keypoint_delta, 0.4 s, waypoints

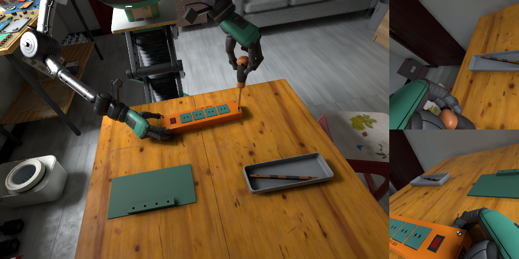R -161 532 477, 76 55 34, 40 2 -92, 68, tips 15 7 125, 24 91 125, 6 90 125, -10 43 56, -22 42 51. L 100 338 503, 6 100 4, -82 3 57, 23, tips 16 -29 124, 24 -65 125, 6 -68 126, -10 -43 56, -21 -38 54. Base. Camera 1237, -8 77 64, 99 10 0

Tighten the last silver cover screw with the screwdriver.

R500501499506499487494499515t500529496i499484500m500484498r500499500l501499501 L505498490501500484487500540t500474491i498512496m500516494r501501500l501500500 B500500500
